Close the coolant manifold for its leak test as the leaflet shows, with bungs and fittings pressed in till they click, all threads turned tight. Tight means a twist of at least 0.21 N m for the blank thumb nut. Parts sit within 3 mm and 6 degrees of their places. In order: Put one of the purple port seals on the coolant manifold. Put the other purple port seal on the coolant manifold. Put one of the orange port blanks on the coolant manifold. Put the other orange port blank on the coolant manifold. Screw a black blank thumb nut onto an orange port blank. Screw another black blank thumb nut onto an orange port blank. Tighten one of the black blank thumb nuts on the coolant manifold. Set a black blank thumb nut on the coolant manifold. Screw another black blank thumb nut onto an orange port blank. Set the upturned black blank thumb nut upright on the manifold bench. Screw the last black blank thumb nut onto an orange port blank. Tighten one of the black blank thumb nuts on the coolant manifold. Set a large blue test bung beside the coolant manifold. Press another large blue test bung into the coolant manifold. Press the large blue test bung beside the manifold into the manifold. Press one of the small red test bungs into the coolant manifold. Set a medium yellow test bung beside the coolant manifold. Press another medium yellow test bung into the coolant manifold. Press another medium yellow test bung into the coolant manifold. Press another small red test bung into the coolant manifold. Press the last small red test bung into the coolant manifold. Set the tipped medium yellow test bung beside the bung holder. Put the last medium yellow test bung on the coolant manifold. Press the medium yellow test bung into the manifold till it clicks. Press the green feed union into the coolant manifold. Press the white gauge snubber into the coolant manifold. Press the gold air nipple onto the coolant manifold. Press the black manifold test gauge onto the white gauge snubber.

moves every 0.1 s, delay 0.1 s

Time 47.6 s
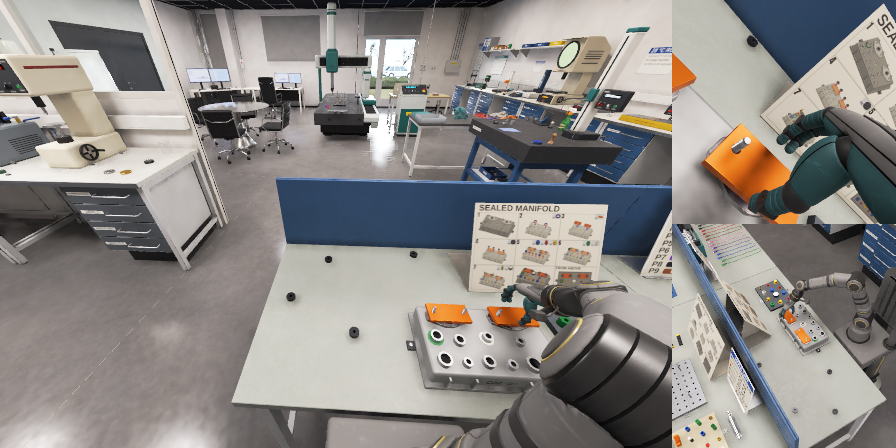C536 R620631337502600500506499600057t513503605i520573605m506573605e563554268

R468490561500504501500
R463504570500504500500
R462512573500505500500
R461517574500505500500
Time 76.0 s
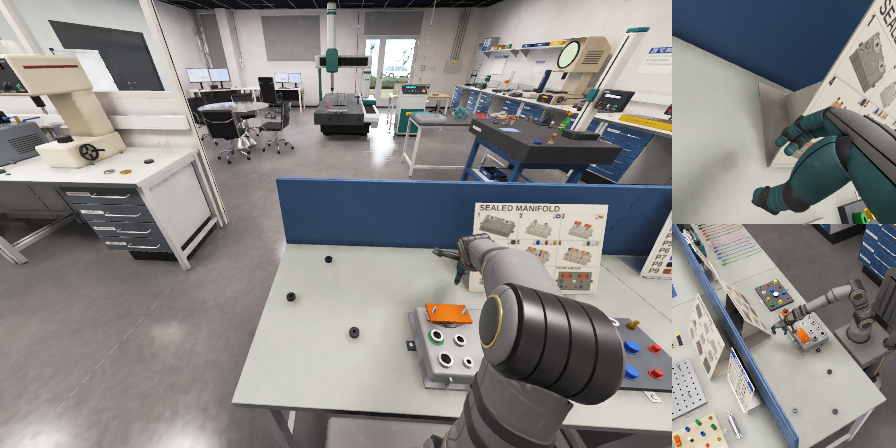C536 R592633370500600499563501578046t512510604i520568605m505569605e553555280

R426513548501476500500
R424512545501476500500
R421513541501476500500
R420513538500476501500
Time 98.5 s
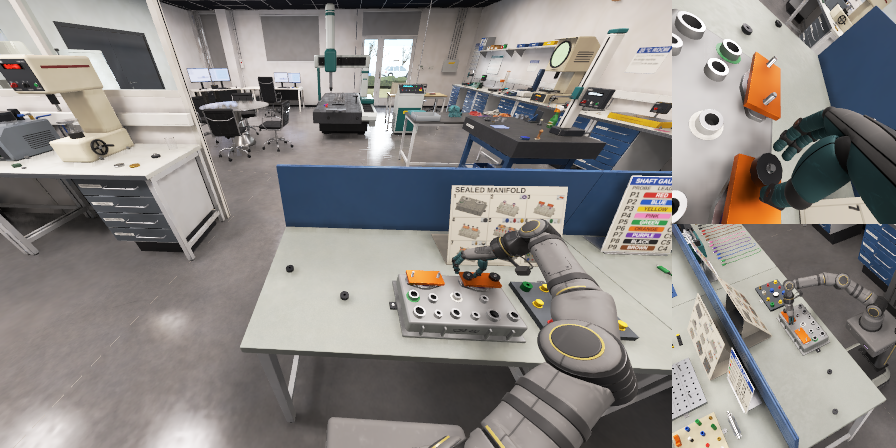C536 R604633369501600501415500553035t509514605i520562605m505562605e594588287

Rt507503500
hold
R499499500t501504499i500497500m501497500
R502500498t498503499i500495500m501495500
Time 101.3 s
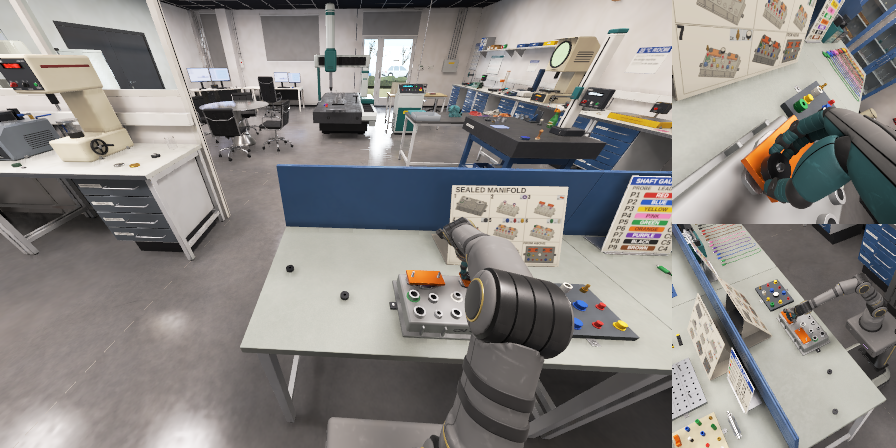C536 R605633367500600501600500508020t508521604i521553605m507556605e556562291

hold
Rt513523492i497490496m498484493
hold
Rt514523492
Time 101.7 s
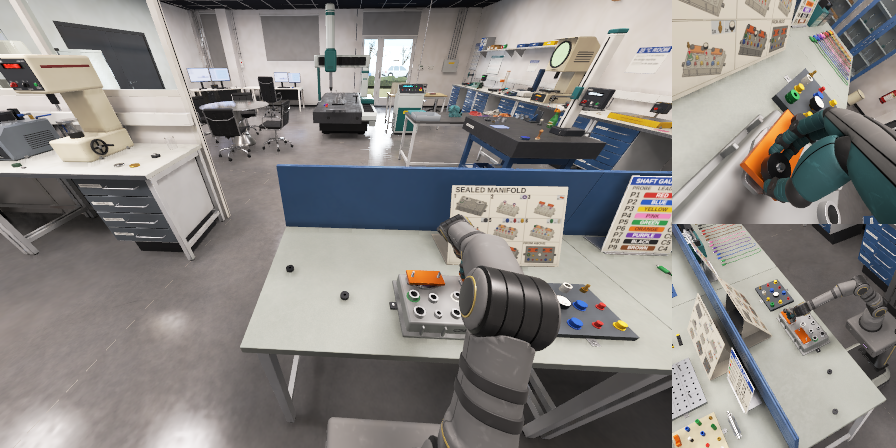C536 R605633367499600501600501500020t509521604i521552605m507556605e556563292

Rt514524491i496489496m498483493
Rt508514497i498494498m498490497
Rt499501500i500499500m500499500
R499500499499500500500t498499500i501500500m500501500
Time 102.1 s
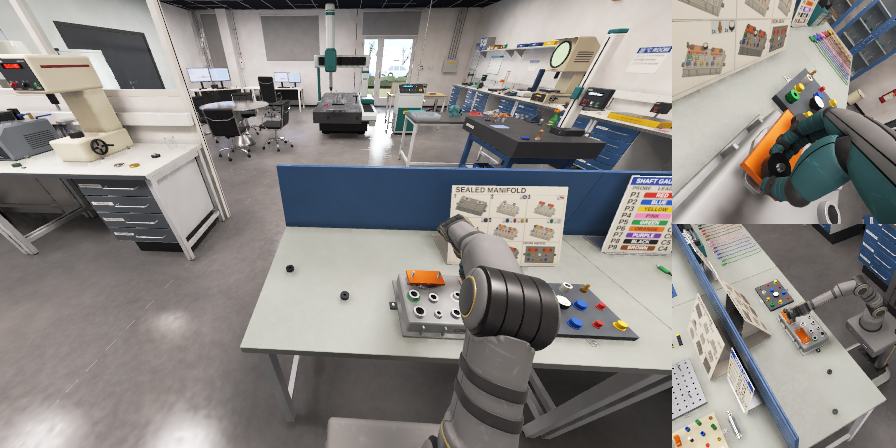C536 R605633367499600501600501500021t511521604i520553605m507556606e556563292

R499499499t499499500i500501500m501501500
R500495499t500498499i500502499m500501499
R501486499499498500500i500502499m500502499
R505477499499492500500t501493500i500509500m499507499
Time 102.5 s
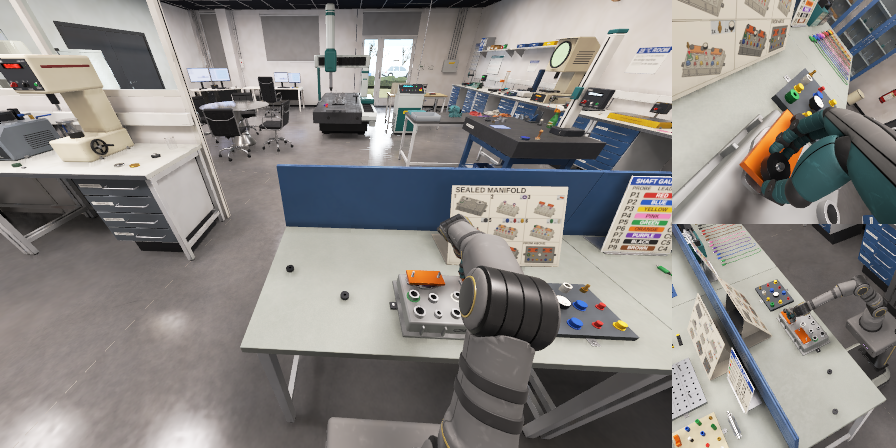C536 R605632367499600500600501500026t509518604i522556605m507559605e556562292

R513471499499480500500t502494501i499511501m499507500
R521473499500468500500t503496501i498508501
R527481499500459500500
R529492499500455500500i499500500
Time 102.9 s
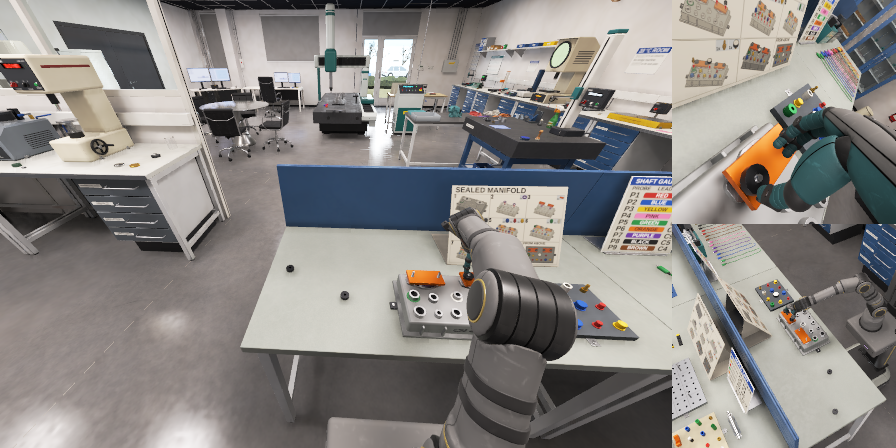C536 R610624367499600499597501522040t511513604i520566605m506566605e558559286

R530501499500453500500
R529508499500454500500
R529512499501455499500e537507483
R526513499501460499500
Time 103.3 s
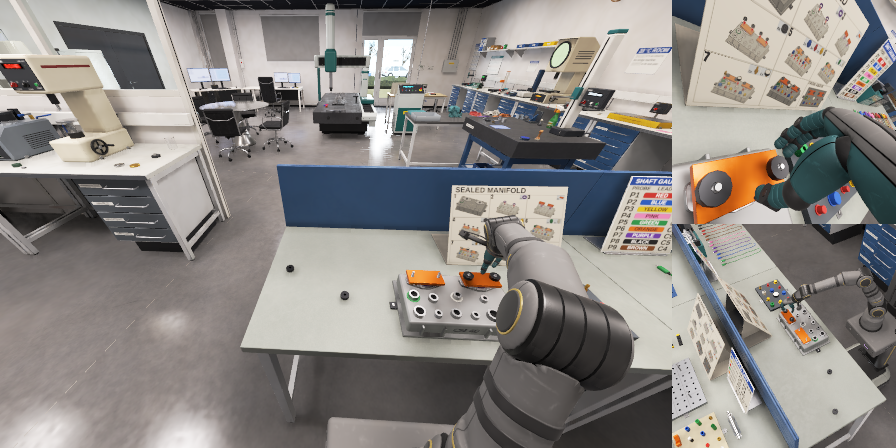C536 R617624366499600498578502562040t512513605i520566605m506566605e563558282

R521510499502468500500
R514510499502478500500
R507513500
R503516500
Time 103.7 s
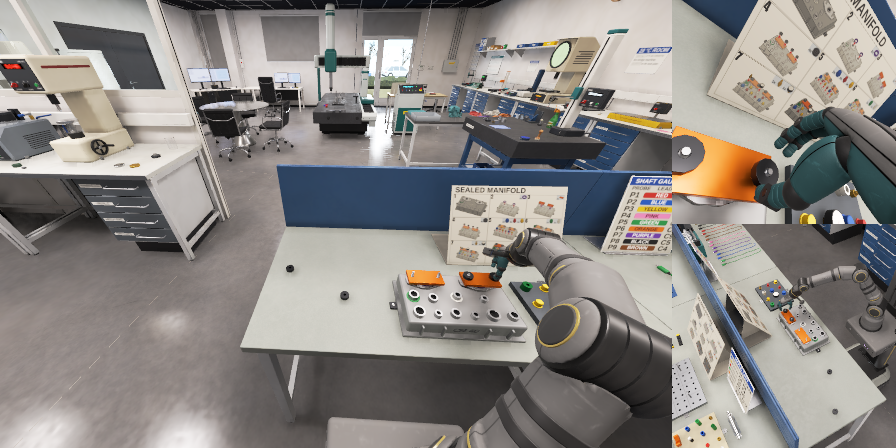C536 R624628366500600499549500587040t512513605i520566605m506566605e574562277

R500516500
R500512500
hold
hold
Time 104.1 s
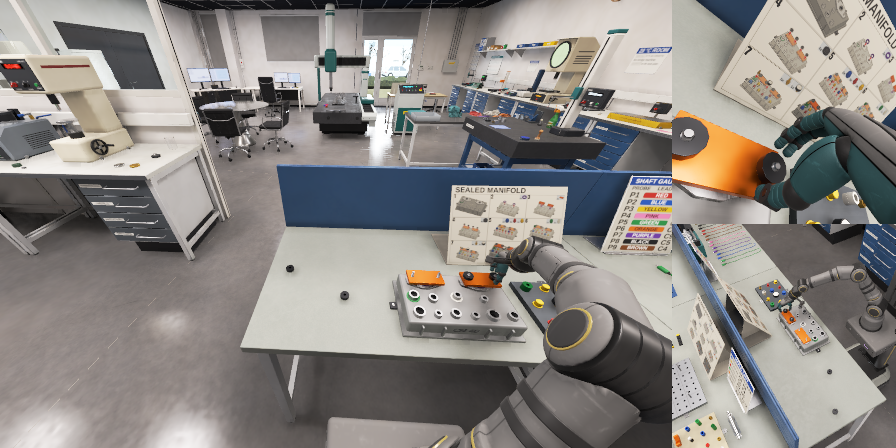C536 R625633366501600500545500589040t512513605i520566605m506566605e576563277

hold
hold
Rt501505500i500495500m500495500
Rt501511500i500489500m500489500
Rt500512500i500489500m500488500
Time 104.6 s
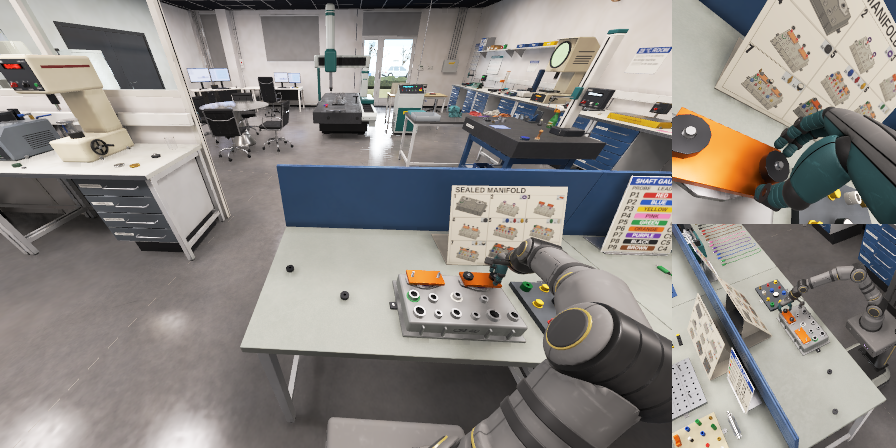C536 R625633366501600500545500589038t512513605i520564605m506565605e577563277

R500500500499501500500t501510498i500495499m499496499
R500500500499503500500t502522493i499492497m499493496
R500500500500507500500t504534484i498485494m499486493
R500500501500519500500t504535483i498483494m499485493
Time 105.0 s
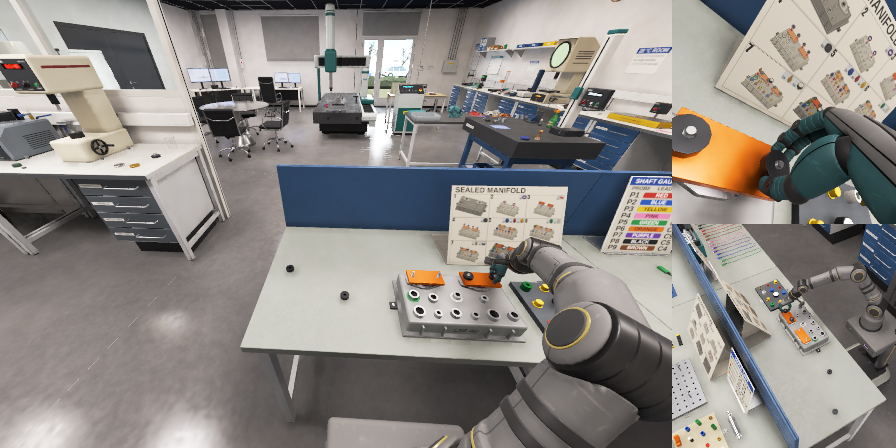C536 R625633366500600499546500589022t513522604i520557605m505556604e576563278

R500500501500533500500t505536482i497480493m499483493
R500500502500548500500
R501499502500558500500
R502499501500558499500t511533484i497483494m500484493
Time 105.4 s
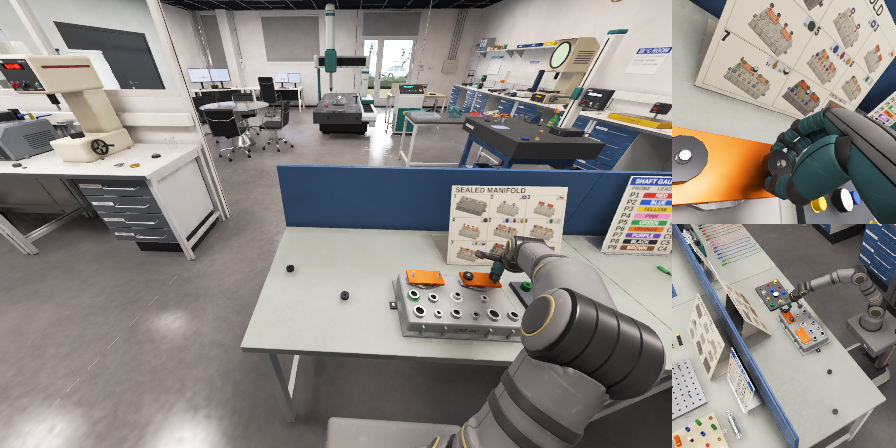C536 R625634366499600499569501572019t507524603i521555605m504556604e569561283

R502498500500552498500t514530487i497486495m501485494
R502498499500542498500t515527489i497488496m501486495
R501498499500533499500t516525491i498490497m500489496
R501499499500525499500t517522492i498491497m498490496
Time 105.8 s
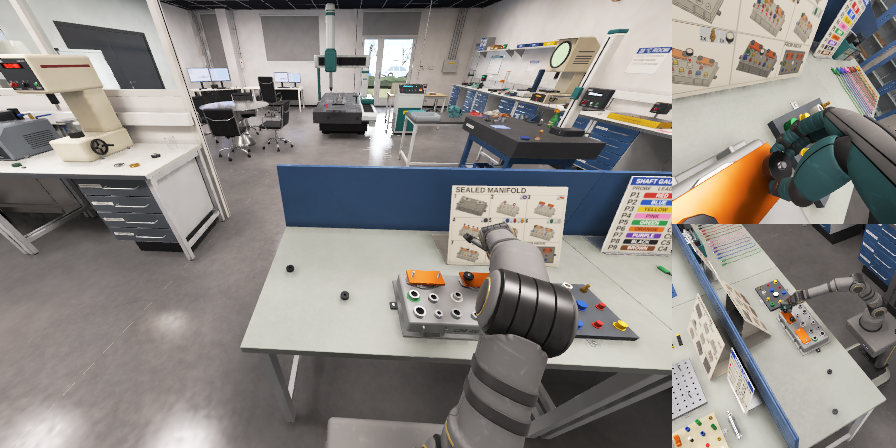C536 R625633366499600500597501523018t504524603i520554605m506556605e562564293

R501499499499519500500t518520493i498492497
R501499500499512500500t518518495m499491497
hold
R500499500500503500500t518521493i497491497m500490496
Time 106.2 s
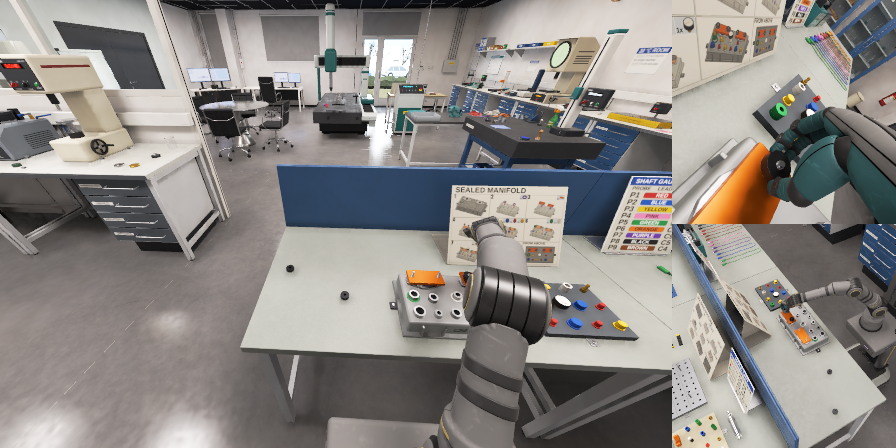C536 R625633366500600499600500499019t505523604i521554605m505556605e561568298

Rt518523492i497491497
Rt519524491i497490497m499490496
R500499501t519527489i497488496m499488495
Rt511514497i498494498m500494498
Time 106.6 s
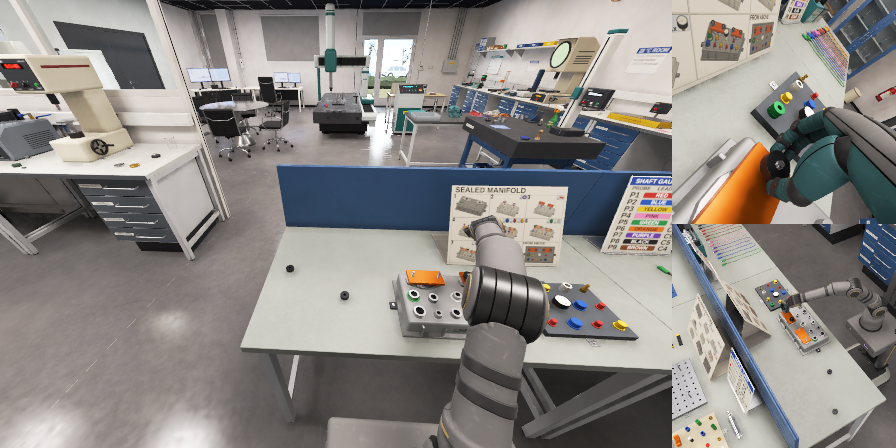C536 R625633366500600500600500498020t506523604i521555605m505556605e561568298

Rt499500500i500499500m501500500
Rt500499500i500501500m500501500
R500499501t501499500i500502500m500502500
R499494500t502498500i500502500m500502500
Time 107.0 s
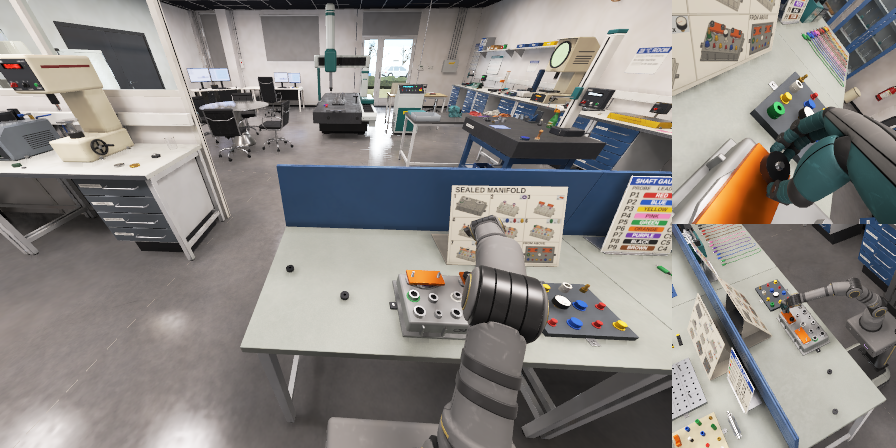C536 R625633366500600500600500497023t504521604i521556605m506558605e561568298

R498486500t501498500i500503500m500503500
R487478500500497500500t504491500i500508500m500508500
R469474500500492500500t506489500i500511500m500510500
R447474499500487500500t506492500i499508500
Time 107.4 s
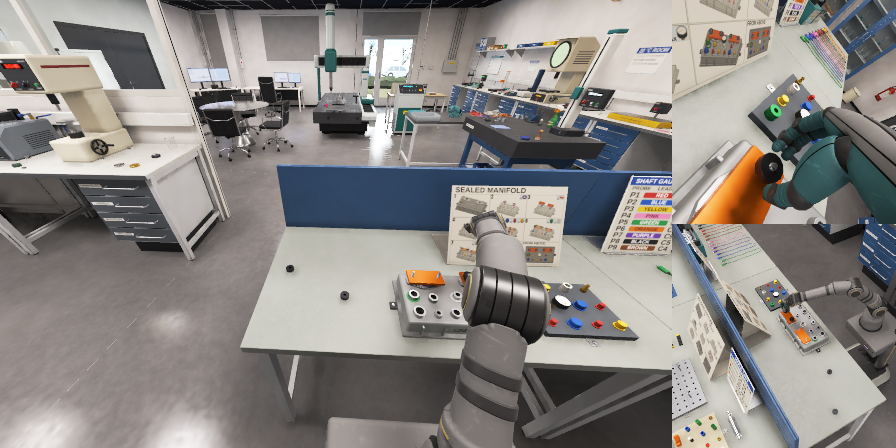C536 R623629366500600500600500498034t507515604i521562605m506563605e560567297

R430478499500483500500
R420484499500480500500i499502500
R415488499499479500500
R413491499499478500500
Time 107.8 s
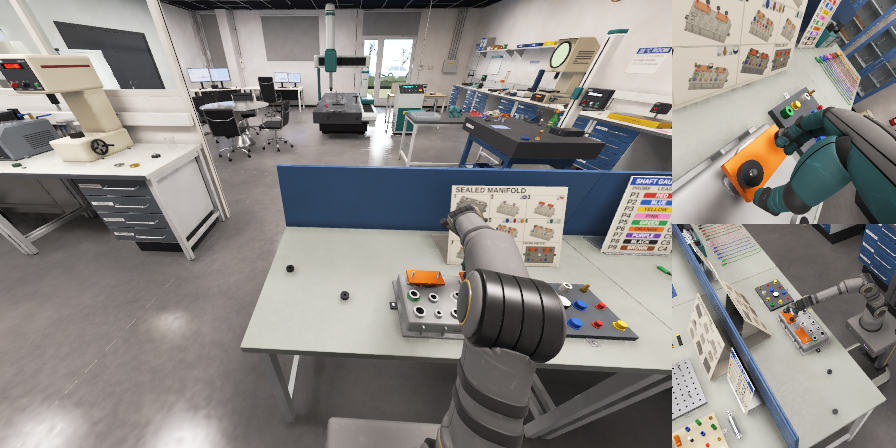C536 R602622366500600500599500517046t512510604i520568605m506569605e552559288

R413495499499478501500t501500501
R413500499499478501500
R413505499499478501500
R413511499500478500500
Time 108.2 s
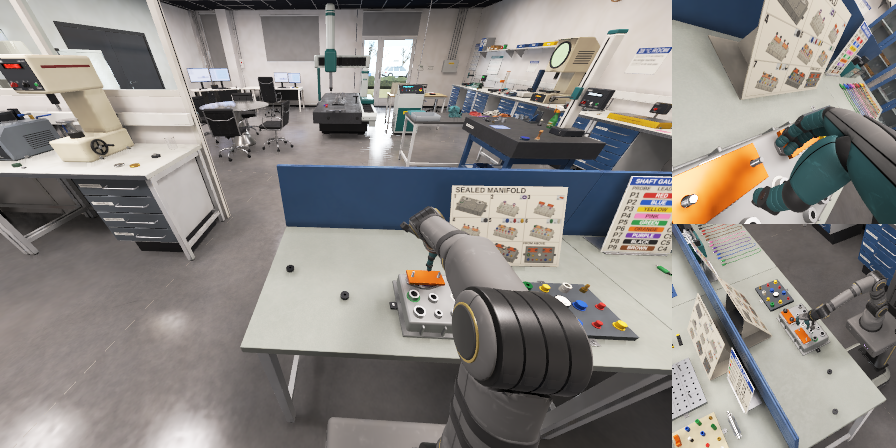C536 R574621365500600500592500540047t512509605i520569605m506569605e545554278

R414516499500478501500
R416521499500478501500
R417525500500478501500
R418527499500478500500
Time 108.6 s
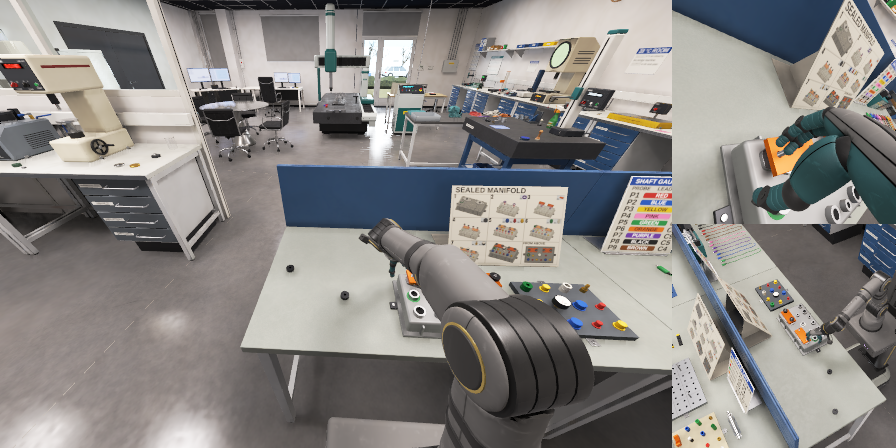C536 R546626365500600500579500561046t513510605i520569605m506569605e541552274

R418529499500478500500e489506515
R423533499499480501500
R432539499499482501500
R448540500500486501500
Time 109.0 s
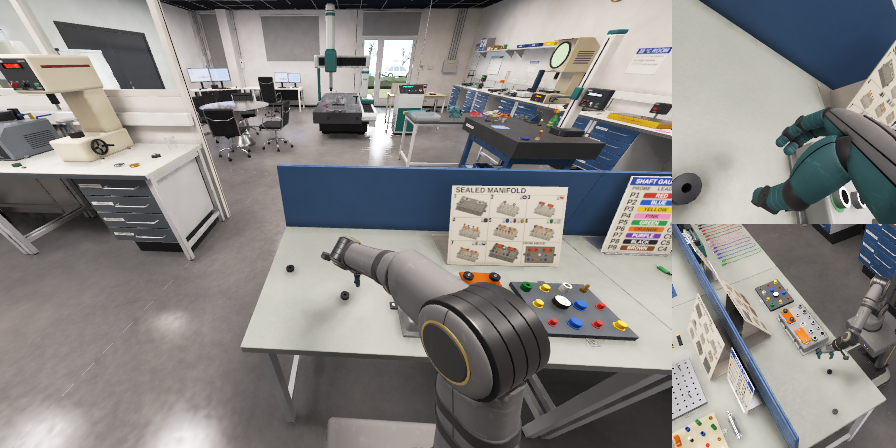C536 R521636365501600499563500578046t513510605i520569605m506569605e537554278

R468537500500491501500
R484528500
hold
R499507500
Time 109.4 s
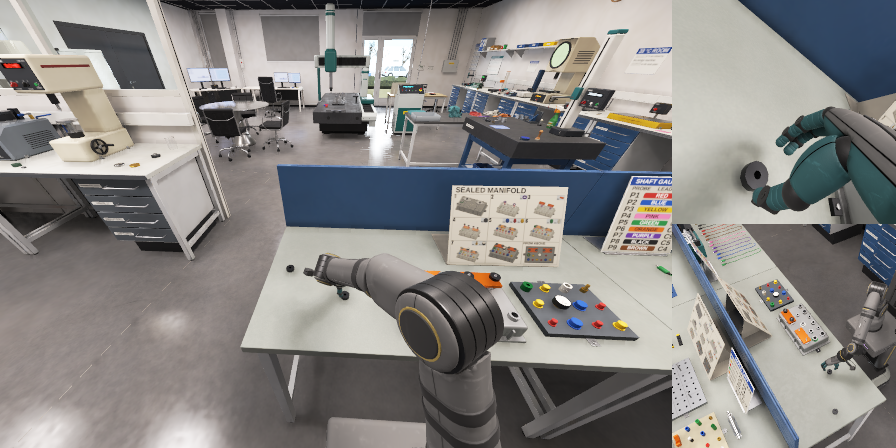C536 R509647365500600499554501584046t513510605i520569605m506569605e533558286

hold
hold
R501500500
R501501500t500503500i500497500m499497500
R501507499t500505500i500495500m499495500
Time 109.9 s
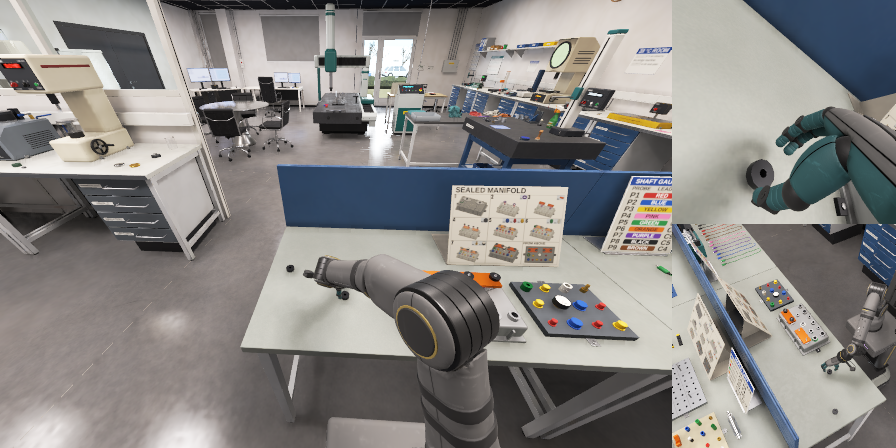C536 R509648365500600499554501584046t513510605i520569605m506569605e533558286

R501513499i500495500m500495500
R501517499t500505500i500495500m500495500
R501517500t500504500i500496500m500495500
R502512500t500504500i500496500m500495500
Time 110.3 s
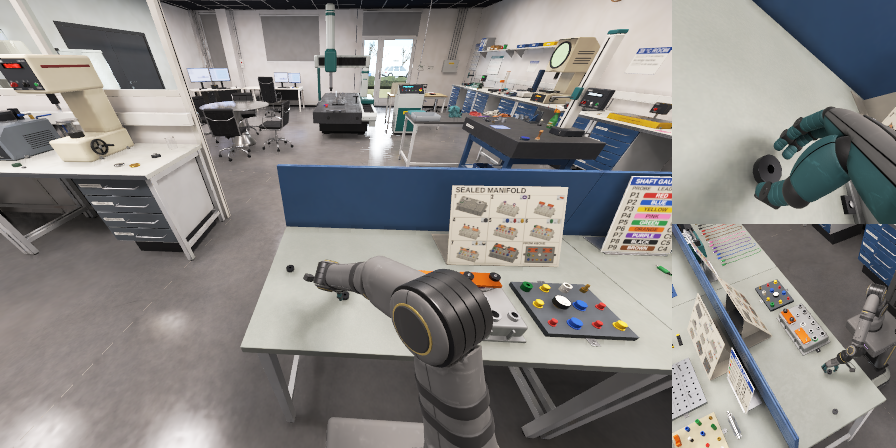C536 R509652364500600499554501584035t513515605i520562605m505563605e532559287

R501507500t500505500i500496500m500495500
Rt500505500i500496500m500495500
Rt500505500i500496500m500495500
Rt500501500i500496500m501500500
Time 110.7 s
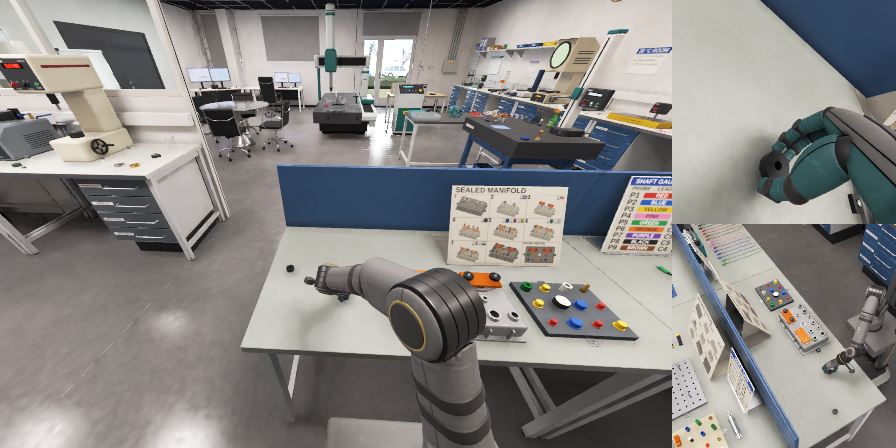C536 R510654364500600499554501584024t513520605i520557605m505557605e532560289

Rt500506499i500498500m500497499
Rt502519494i499493498m499491497
Rt503530488i498488496m499486494
R502495500501499500500t503527490m499487495
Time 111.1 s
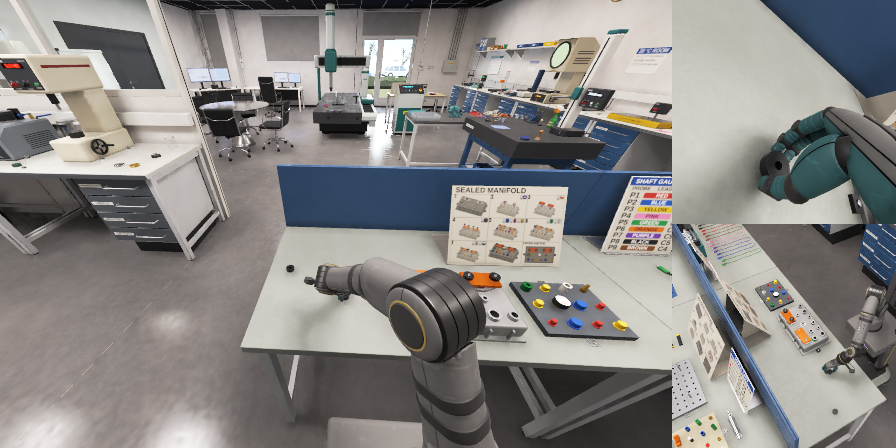C536 R509654364500600499554501584021t513522604i520556605m505556605e532560289

R504487500501498500500t502524491
R514476501500493500500t501522493m500487495
R530466502500485500500t501520493i499490497m500488495
R545458502500477500500t501519494i500491497m500489496
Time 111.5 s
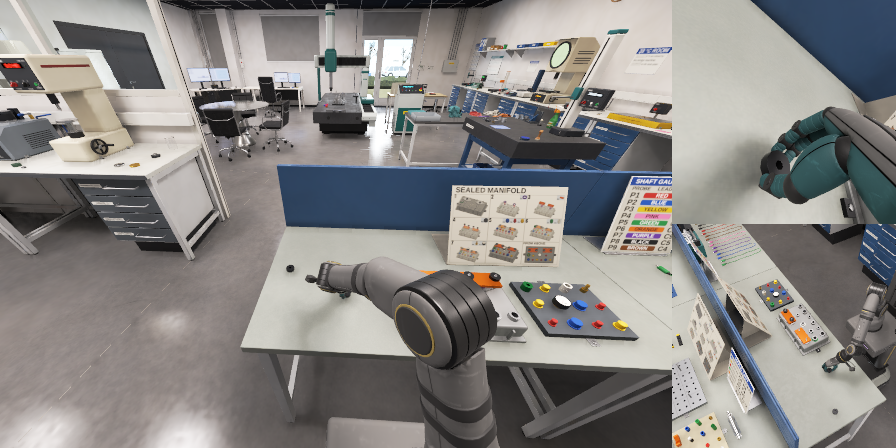C536 R511650364500600500551500586021t513523604i519556605m505556605e533558286

R555455502500471500500t500518494m500490496
R558455502500470500500i499492498
R557459503500471500500t500517495
R555463504500472499500t501518495
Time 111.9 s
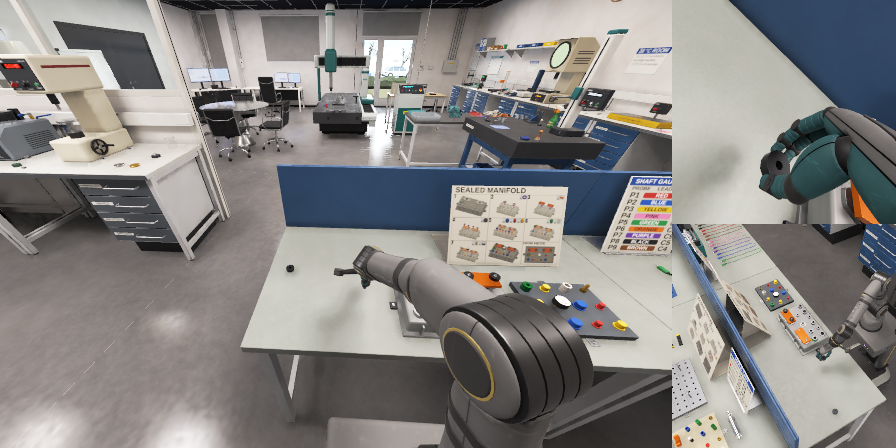C536 R528637365500600499523501597021t513522604i520556605m505556605e541552274

R555468504500472499500
R557472504501471500500
R560476504501470500500t501516495i499495498
R567481504501468501500t500515496i499496499m500491497
